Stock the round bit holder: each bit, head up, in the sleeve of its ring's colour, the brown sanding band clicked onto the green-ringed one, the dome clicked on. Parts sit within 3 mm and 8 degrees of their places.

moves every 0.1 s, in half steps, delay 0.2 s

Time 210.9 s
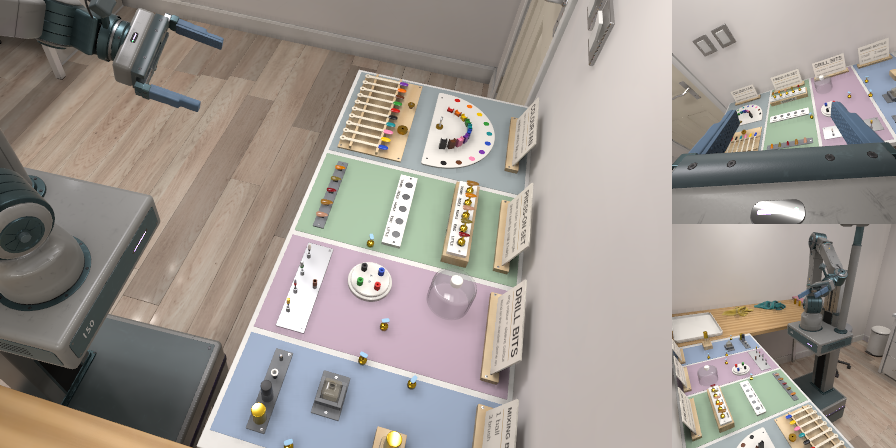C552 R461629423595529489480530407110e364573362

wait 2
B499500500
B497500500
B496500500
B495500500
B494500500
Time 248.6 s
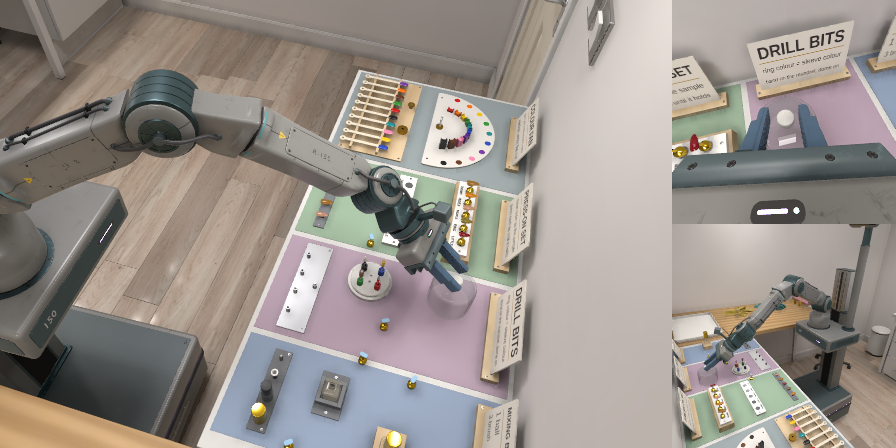C552 R570700375571562466456500410034e450624392

R498500500500500500466
R500500500
hold
hold
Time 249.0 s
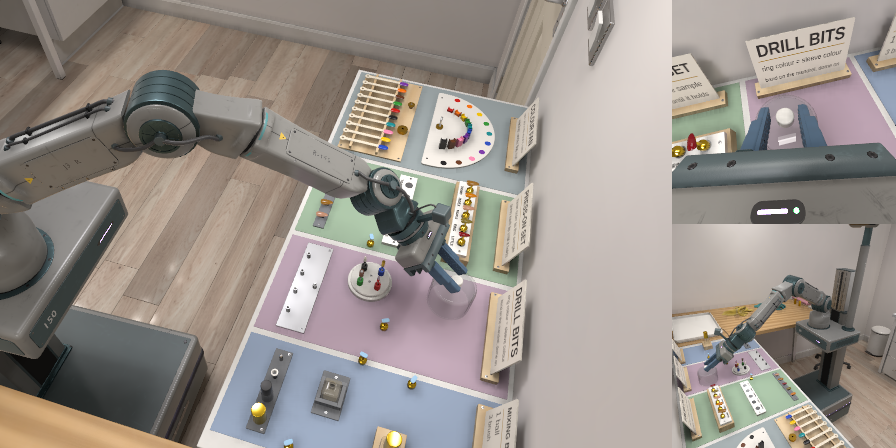C552 R570701375571562466456500410032e450624393

R500498500
R500482500
R500460500
R496434501
R490418503
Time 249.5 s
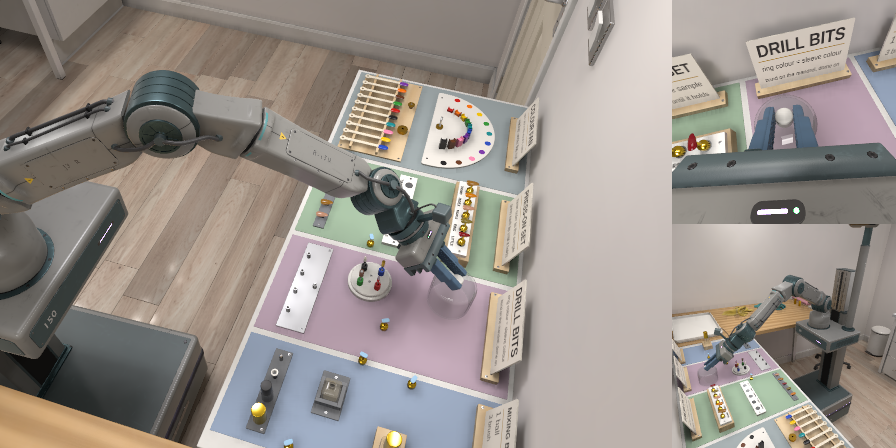C552 R570700375571562466456500410021e450624392

R459426510
R427448516
R404472523
R397490526
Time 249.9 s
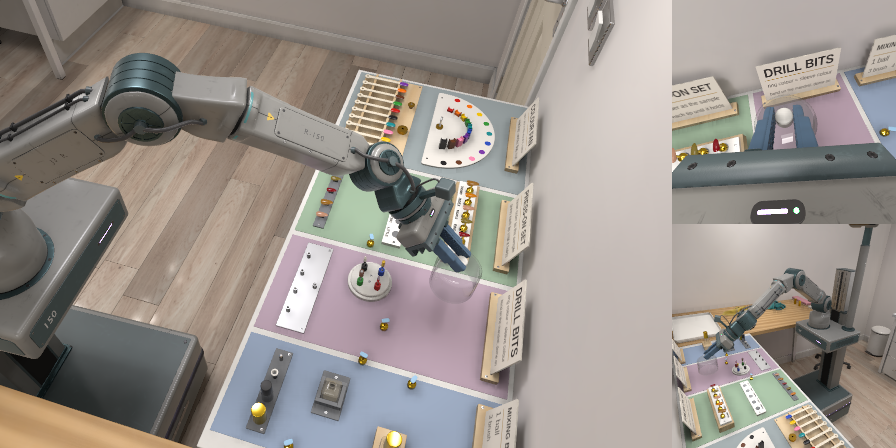C552 R567685376571562466456500410021e444614390

R392500525
R396504524
R416522520
R443540514
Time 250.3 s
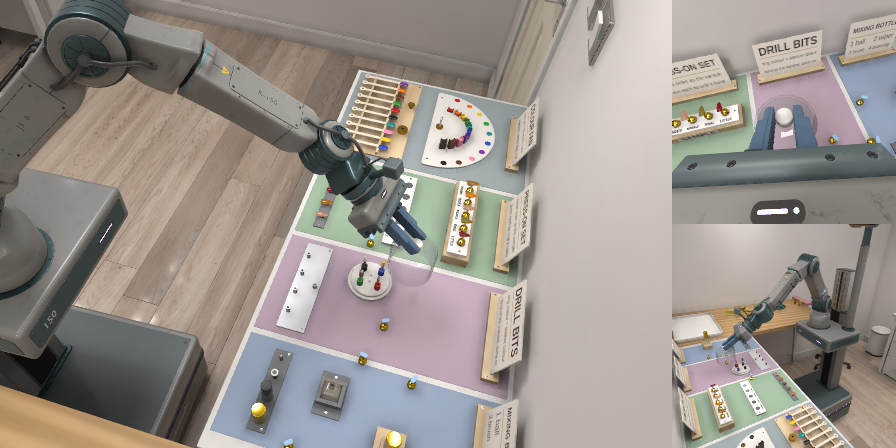C552 R546681381571562466457500410021e429598400

R473554506
R490556501
R498546500
R500530500
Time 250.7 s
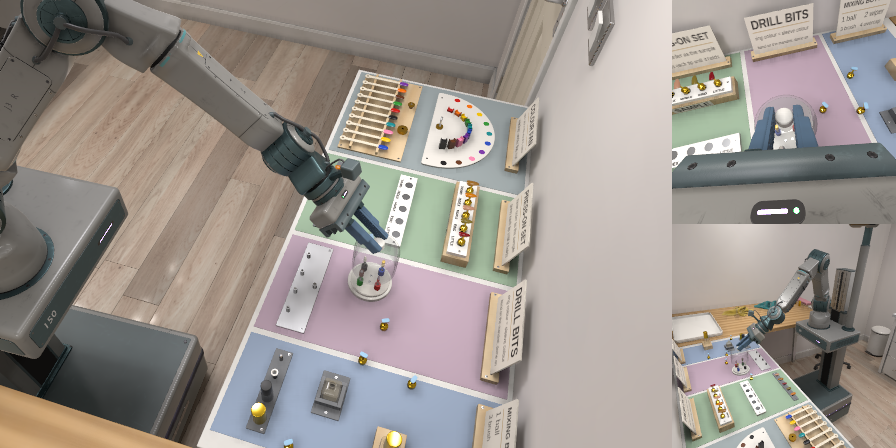C552 R533688385571562466457500410021e424595408

R500514500
hold
R500500500
hold
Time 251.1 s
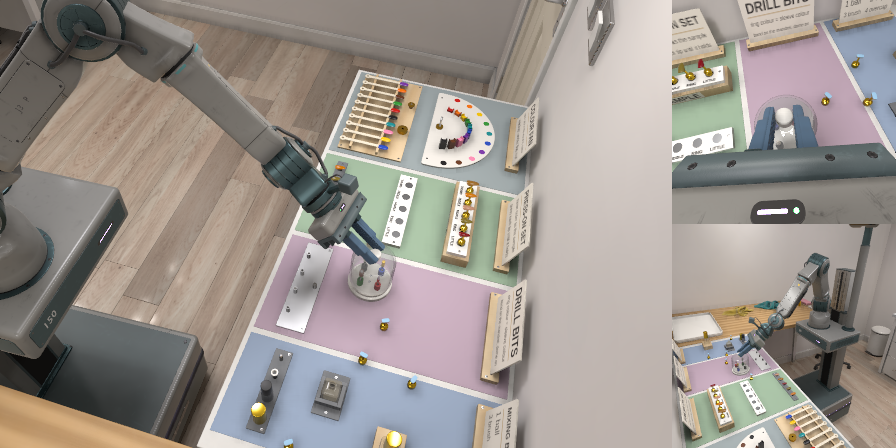C552 R533695385571562466456500410021e427599410

hold
R500502498
R500506498
R500510498
R500510500
R498512500
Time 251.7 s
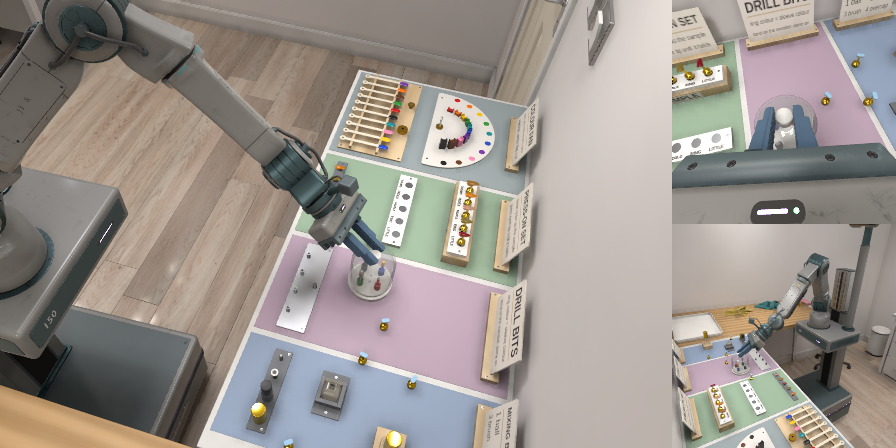C552 R533696384571562466456500410021e427599410

R498512500
R500512498
R500510498
R500516500
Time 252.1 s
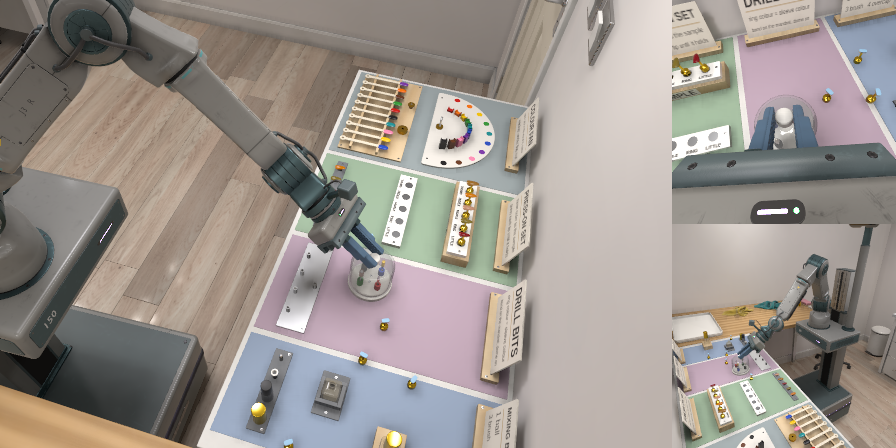C552 R533698384571562466456500410020e428600410

R500520500
R500526500
R500530500
R500534500
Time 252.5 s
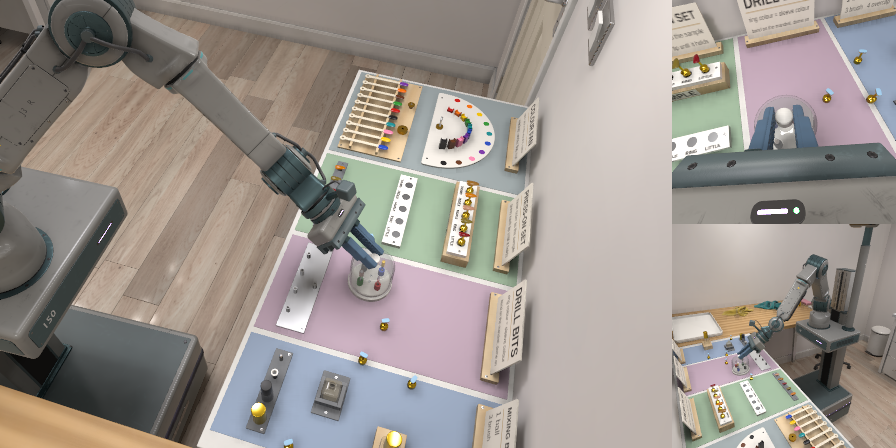C552 R533699384572561466456501410021e429600409

R500538500
R500540500
hold
hold
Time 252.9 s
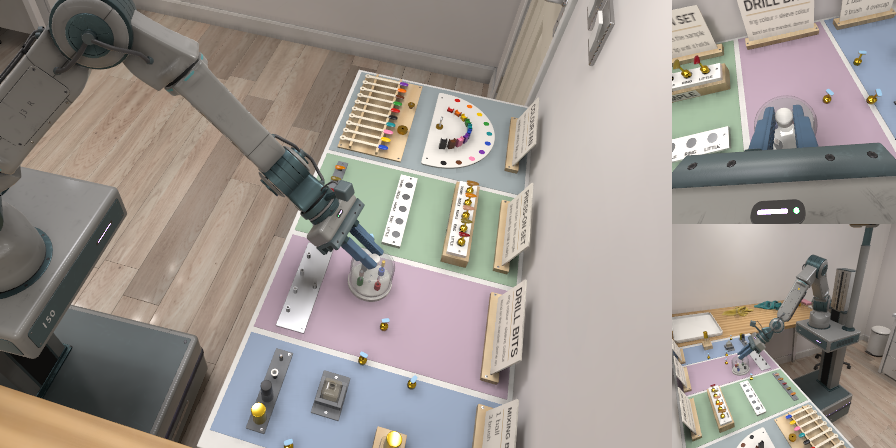C552 R533699384573559465456501410021e430601409

R500518500
R500500500
R500496500
hold
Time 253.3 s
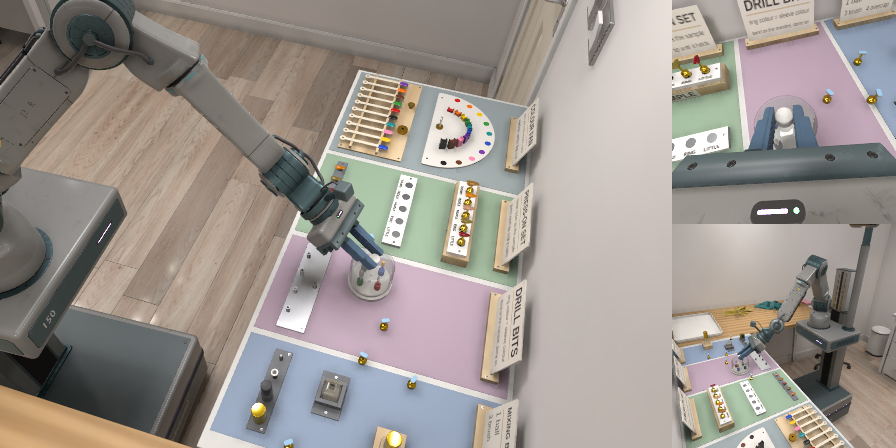C552 R533699384572560465456500410021e429601409

hold
R500496498500500500530
hold
hold
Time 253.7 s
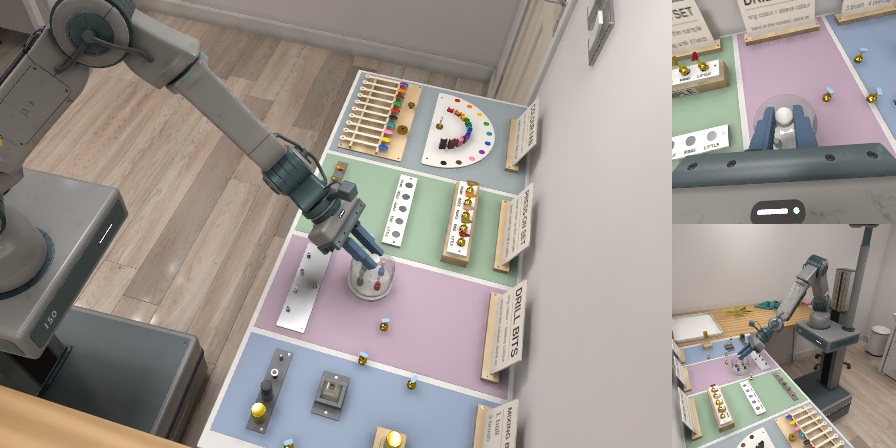C552 R533699384571562466457500410020e429600410

hold
R498498502
R491486505
R479472509
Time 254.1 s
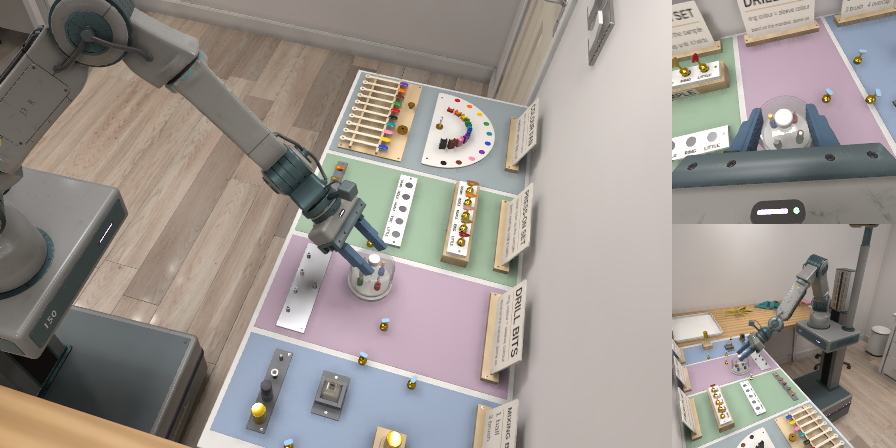C552 R533698384571562466457500410050e428600410

R464456515
R453444523
R441440528
R434442531
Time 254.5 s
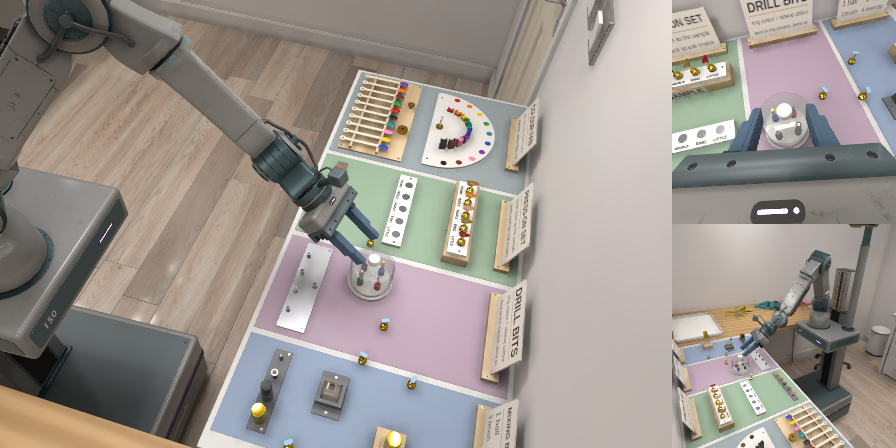C552 R527691387571562466457500410050e423595410

R434448531
R437454529
R452466521
R470476514
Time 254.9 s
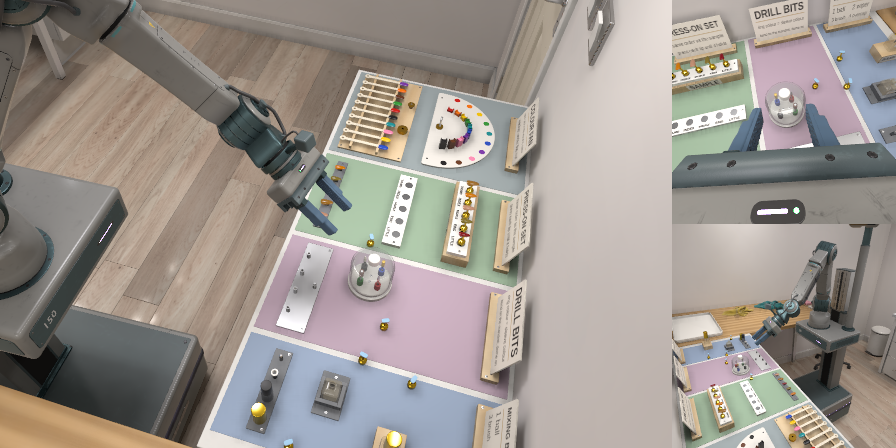C552 R514679393571562466457500410050e409585408

R485488508
hold
hold
hold
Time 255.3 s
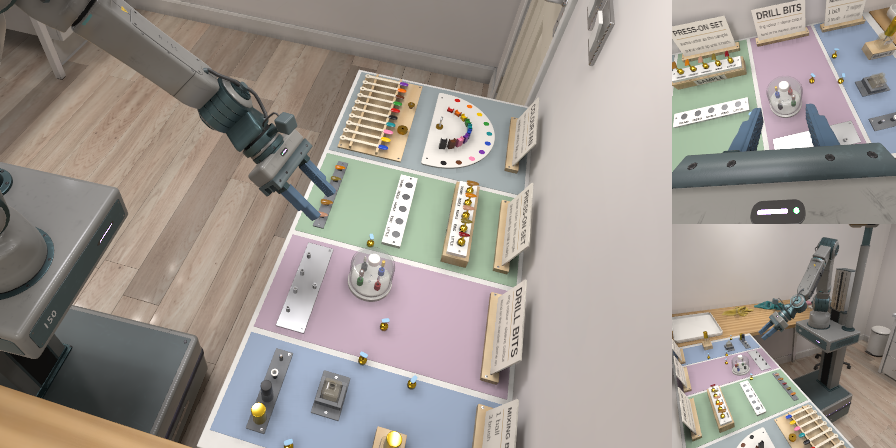C552 R508675396571562466457500410050e401580405

hold
hold
hold
hold
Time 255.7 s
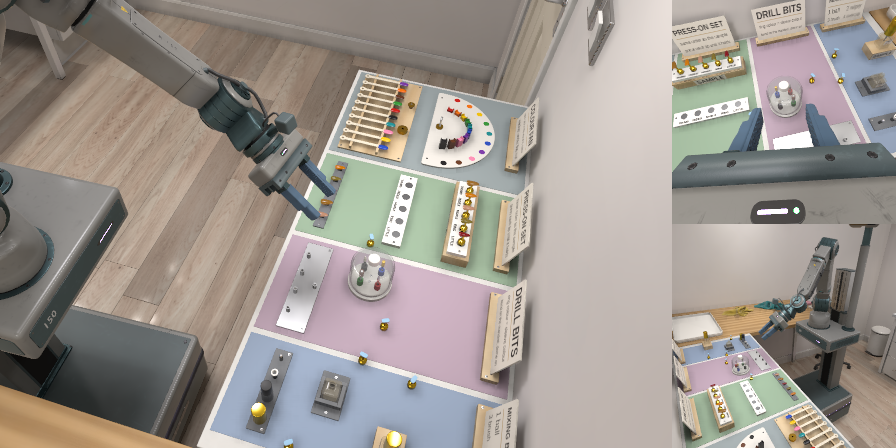C552 R508675396571562466457500410050e401580405

hold
hold
hold
hold
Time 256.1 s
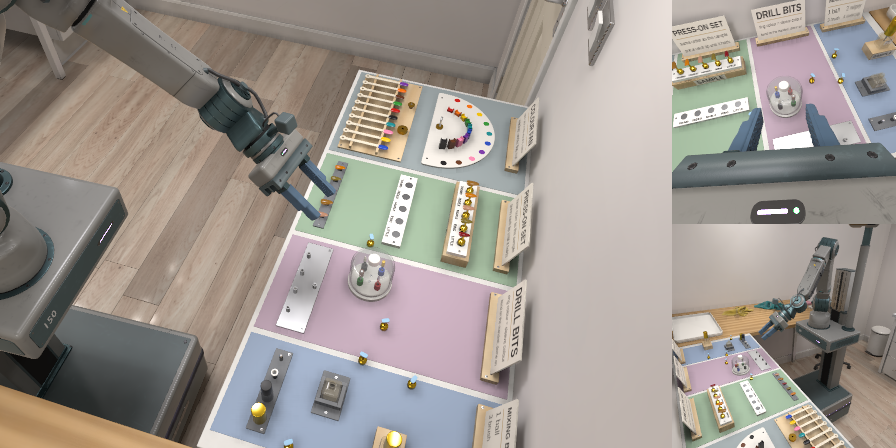C552 R508675396571562466457500410050e401580405

done
